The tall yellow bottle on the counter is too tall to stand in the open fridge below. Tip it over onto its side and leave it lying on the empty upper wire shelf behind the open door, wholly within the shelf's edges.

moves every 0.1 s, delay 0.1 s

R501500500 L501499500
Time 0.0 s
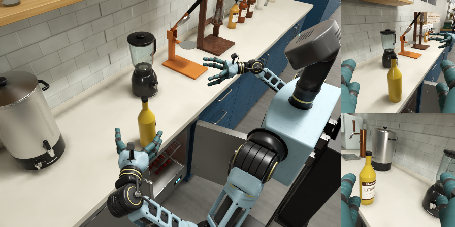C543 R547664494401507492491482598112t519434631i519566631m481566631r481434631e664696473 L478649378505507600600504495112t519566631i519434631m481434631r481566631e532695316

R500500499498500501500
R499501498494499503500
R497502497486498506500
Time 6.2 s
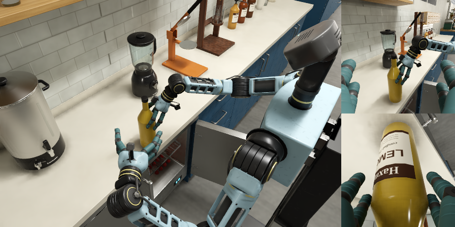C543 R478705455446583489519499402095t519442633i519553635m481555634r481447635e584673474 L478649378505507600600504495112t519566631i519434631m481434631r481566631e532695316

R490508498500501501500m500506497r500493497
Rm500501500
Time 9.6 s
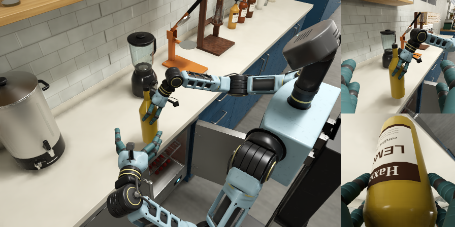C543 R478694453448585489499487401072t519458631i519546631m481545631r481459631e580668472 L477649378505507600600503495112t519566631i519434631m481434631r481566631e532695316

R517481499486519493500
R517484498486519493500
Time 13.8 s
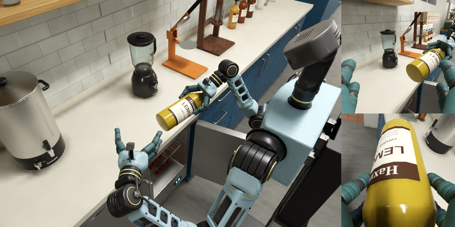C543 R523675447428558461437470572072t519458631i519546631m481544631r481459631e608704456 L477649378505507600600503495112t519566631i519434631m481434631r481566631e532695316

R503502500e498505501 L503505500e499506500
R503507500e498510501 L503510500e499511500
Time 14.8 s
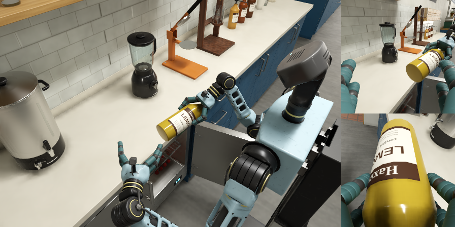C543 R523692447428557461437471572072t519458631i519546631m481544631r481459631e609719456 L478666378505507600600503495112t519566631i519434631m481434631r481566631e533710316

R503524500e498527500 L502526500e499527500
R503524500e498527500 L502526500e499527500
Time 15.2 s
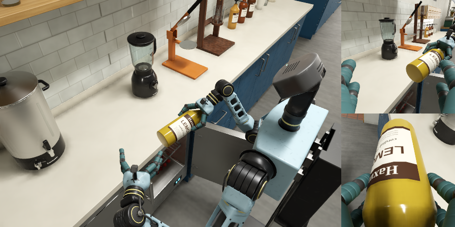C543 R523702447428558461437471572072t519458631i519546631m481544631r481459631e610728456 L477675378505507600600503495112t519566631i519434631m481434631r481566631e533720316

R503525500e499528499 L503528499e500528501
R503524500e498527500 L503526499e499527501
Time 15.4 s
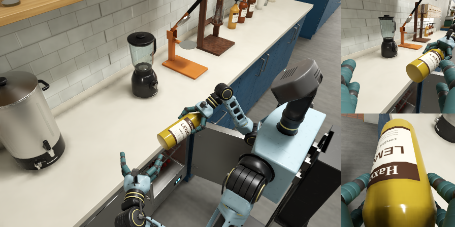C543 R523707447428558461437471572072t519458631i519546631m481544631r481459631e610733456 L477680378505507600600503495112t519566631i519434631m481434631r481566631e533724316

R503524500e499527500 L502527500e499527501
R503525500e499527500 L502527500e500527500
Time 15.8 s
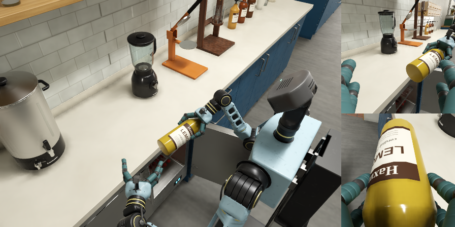C543 R523715447428557461437471572072t519458631i519546631m481544631r481459631e610742456 L478689378505507600600503495112t519566631i519434631m481434631r481566631e533734316

R503524500e498527500 L502526500e499527500
R503525501e498527499 L502527500e500528500
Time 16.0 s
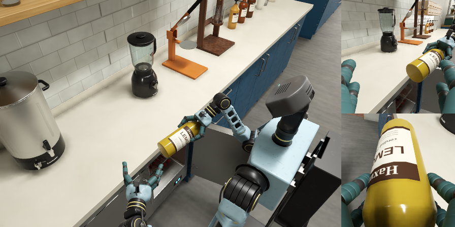C543 R523721447428558461437471572072t519458631i519546631m481544631r481459631e610747456 L477694378505507600600503495112t519566631i519434631m481434631r481566631e533739316

R503526501i501454488m501454489r501545486e499528499 L502528499e500528500
R503525500i501454488m501454489r501545486e498528499 L502527499e500528500
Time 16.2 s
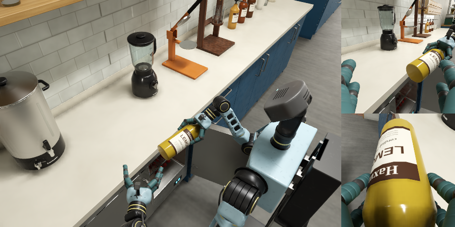C543 R523724447428558461437471572072t519458631i519546631m481544631r481459631e610752456 L477698378505507600600503495112t519566631i519434631m481434631r481566631e533743316

R503525500i501454488m501454489r501545486e498528500 L502527500e500528501
R502526500i501454488m501454489r501545486e499528500 L503528500e500529501
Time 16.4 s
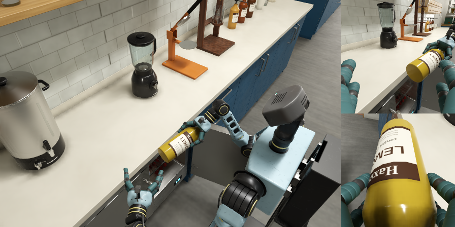C543 R523730447428558461437471572072t519458631i519546631m481544631r481459631e610757456 L477704378505507600600503495112t519566631i519434631m481434631r481566631e533748316

R502526500i501454488m501454489r501545486e499528500 L503529500e500529501
R503525500i501454488m501454489r501545486e498528500 L502528500e500528500
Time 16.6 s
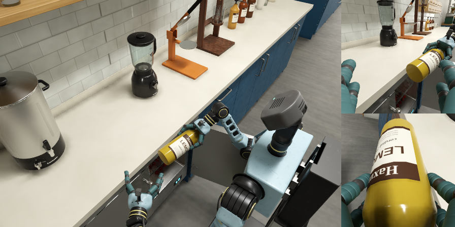C543 R523734447428558461437471572072t519458631i519546631m481544631r481459631e610762456 L477708378505507600600503495112t519566631i519434631m481434631r481566631e533753316

R503524500i501454488m501454489r501545486e498528500 L502527500e499528500
R503523500i501454488m501454489r501545486e497527500 L502525500e498527500
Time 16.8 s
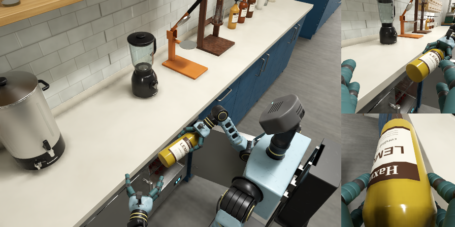C543 R523740447428558461437471572072t519458631i519546631m481544631r481459631e610767456 L478714378505507600600503495112t519566631i519434631m481434631r481566631e533758316

R502520500i501454488m501454489r501545486e495526501 L502522500e497526499
R502516500i501454488m501454489r501545486e494522501 L502518500e496522499
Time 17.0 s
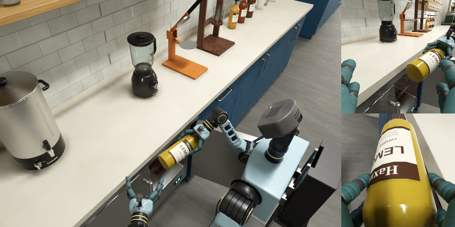C543 R523745447428558461437471572072t519458631i519546631m481544631r481459631e609771456 L478718378505507600600503495112t519566631i519434631m481434631r481566631e533763316

R502511500i501454488m501454489r501545486e497516500 L502513500e497516500
R503505500i501454488m501454489r501545486e499509499 L502507499
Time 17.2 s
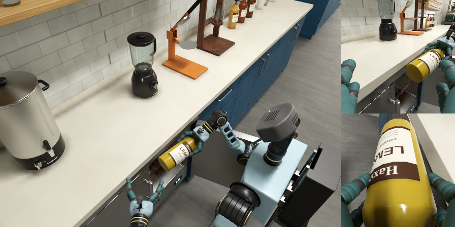C543 R523748447428558461437471572072t519458631i519546631m481544631r481459631e609776456 L478722378505507600600503495112t519566631i519434631m481434631r481566631e532767316

Ri501454488m501454489r501545486e501504498
Ri501454488m501454489r501545486
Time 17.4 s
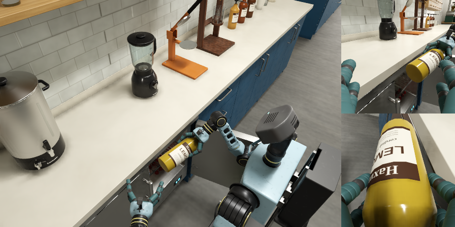C543 R523749447428558461437471572072t519458631i519546631m481544631r481459631e608778456 L477723378505507600600503495112t519566631i519434631m481434631r481566631e532769316

Ri501454488m501454489r501545486 L502500500
Ri501454488m501454489r501545486
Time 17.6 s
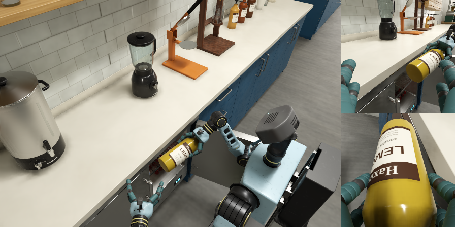C543 R523749447428557461437471572072t519458631i519546631m481544631r481459631e608778456 L478723378505507600600504495112t519566631i519434631m481434631r481566631e532769316

Ri501454488m501454489r501545486
Ri501454488m501454488r501545485
Ri501454488m501454488r501545485
R502499501i501454488m501454489r501545486 L502501500
R502503501i501454488m501454489r501545486e498505500 L502505500e500506500
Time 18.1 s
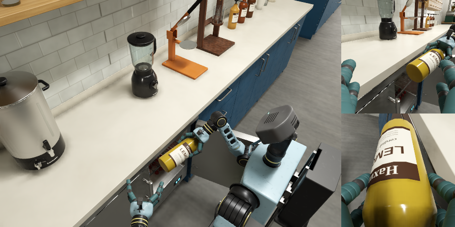C543 R523749447428557461437471572072t519458631i519546631m481544631r481459631e608778456 L478723378505507600600503495112t519566631i519434631m481434631r481566631e532769316

R502508500i501454488m501454489r501545486e498510500 L502510500e500511500
R502513500i501454488m501454489r501545486e497516500 L502515500e499517500
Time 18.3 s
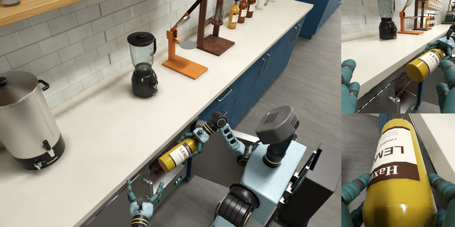C543 R523751447428557461437471572072t519458631i519546631m481544631r481459631e609778456 L478724378505507600600503495112t519566631i519434631m481434631r481566631e532770316

R502517500i501454488m501454489r501545486e498520500 L502520500e499521500
R503522500i501454488m501454489r501545486e499525500 L502525499e500525500
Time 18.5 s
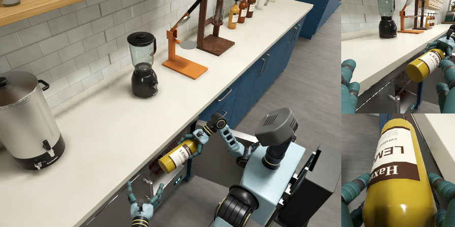C543 R523753447428558461437471572072t519458631i519546631m481544631r481459631e608781456 L478727378505507600600503495112t519566631i519434631m481434631r481566631e532772316

R503527500i501454488m501454489r501545486e501528499 L502529500e501528500
R503531500i501454488m501454489r501545486e504530498 L502533500e503530501
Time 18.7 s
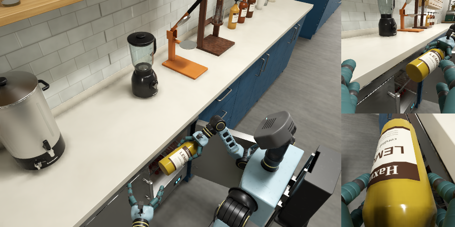C543 R523758447428558461437471572072t519458631i519546631m481544631r481459631e608785456 L478732378505507600600503495112t519566631i519434631m481434631r481566631e532777316

R502529500i501454488m501454489r501545486e502529498 L502531500e502529501
R502528500i501454488m501454489r501545486e501528499 L502530500e501529501
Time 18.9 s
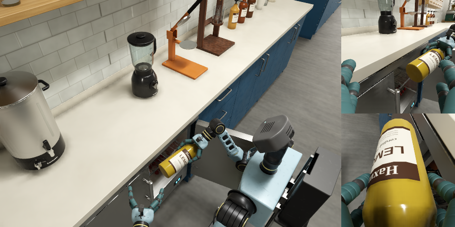C543 R523762447428557461437471572072t519458631i519546631m481544631r481459631e609790456 L478736378505507600600503495112t519566631i519434631m481434631r481566631e533782316

R503525500i501454488m501454489r501545486e499527500 L502527499e500528500
R503525500i501454488m501454489r501545486e499527500 L502527500e499528500
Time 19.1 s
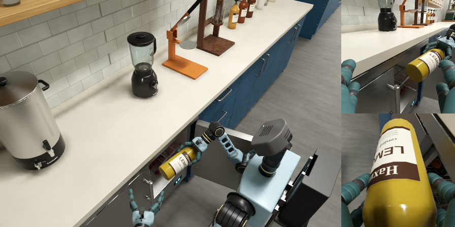C543 R523769447428557461437471572072t519458631i519546631m481544631r481459631e609795456 L478742378505507600600503495112t519566631i519434631m481434631r481566631e533787316

R503524500i501454488m501454489r501545486e498527499 L502526500e499528500
R502525500i502454488m501454489r501545486e498527499 L502527500e499528500
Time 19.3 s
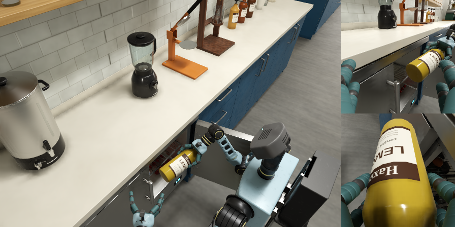C543 R523774447428558461437471572072t519458631i519546631m481544631r481459631e610800456 L478747378505507600600503495112t519566631i519434631m481434631r481566631e533792316

R502525500i502454488m502454489r501545486e499528499 L502527500e500528500
R502526500i502454488m502454489r501545486e499528500 L501528500e500528500
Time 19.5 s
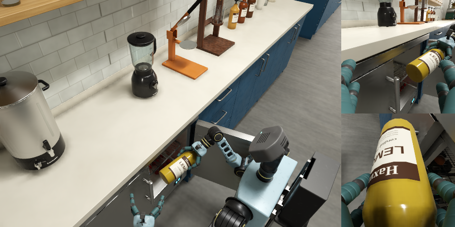C543 R523777447428558461437471572072t519458631i519546631m481544631r481459631e609805456 L478751378505507600600503495112t519566631i519434631m481434631r481566631e533796316

R502526501i502454488m502454489r501545486e500528500 L501528500e500529501
R502525501i502454488m502454489r501545486e499527500 L502527500e499528500
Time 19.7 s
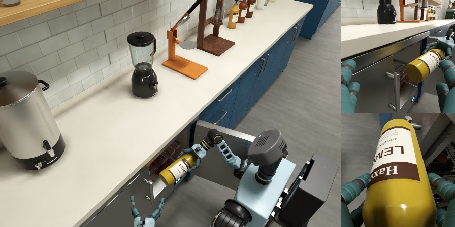C543 R523782447428557461437471572072t519458631i519546631m481544631r481459631e609810456 L478756378505507600600503495112t519566631i519434631m481434631r481566631e533801316

R502525500i502454488m502454489r501545486e499527499 L502527499e500528500
R503525500i502454488m502454489r501545486e499527499 L502527499e500528500
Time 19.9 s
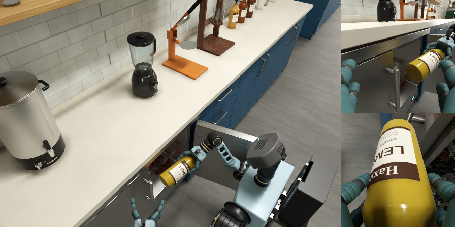C543 R523788447428557461437471572072t519458631i519546631m481544631r481459631e610815456 L478762378505507600600503495112t519566631i519434631m481434631r481566631e533806316

R503525500i502454488m502454489r502545486e499528499 L502528500e500528500
R502525500i502454488m502454489r502545486e499528499 L501528500e500528500
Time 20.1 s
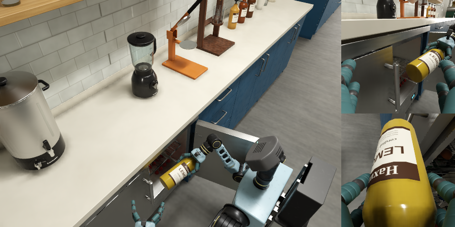C543 R523793447428558461437471572072t519458631i519546631m481544631r481459631e610819456 L478767378505507600600503495112t519566631i519434631m481434631r481566631e533811316

R502525500t499532494i502454488m502454489r502545486e499527500 L501527500e500528500
R502524500i502454488m502454489r502545486e499527500 L501526500e499527501
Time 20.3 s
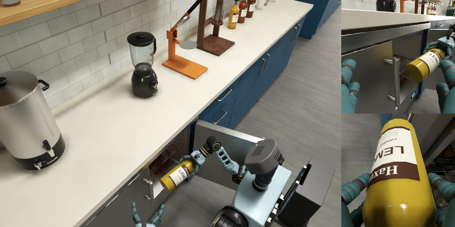C543 R523798447428557461437471572072t519458631i519546631m481544631r481459631e610824456 L478772378505507600600503495112t519566631i519434631m481434631r481566631e533816316

R502524500i502454488m502454489r502545486e498527500 L502525500e499527501
R502524500i502454488m502454489r502545486e498527499 L502526500e500528500
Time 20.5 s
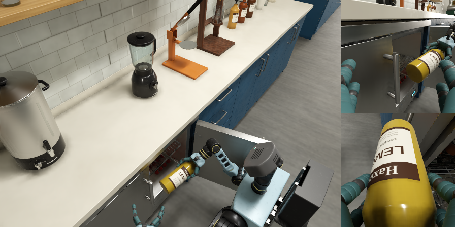C543 R523803447428558461437471572072t518457631i519546631m481544631r481459631e610829456 L478776378505507600600503495112t519566631i519434631m481434631r481566631e533820316

R502525500t500532494i502454488m502454489r502545486e499528499 L502528500e500528500
R502525500i502454488m502454489r502545486e499527500 L501527500e500528500
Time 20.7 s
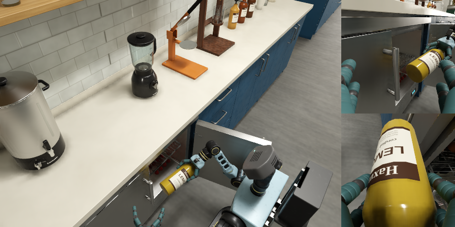C543 R523806447428558461437471572072t518457631i519546631m481544631r481459631e609834456 L478779378505507600600503495112t519566631i519434631m481434631r481566631e533825316

R502525501i502454488m502454489r501545486e499527500 L501527500e500528500
R502524501i502454488m502454489r501545486e499527500 L501526500e500527500
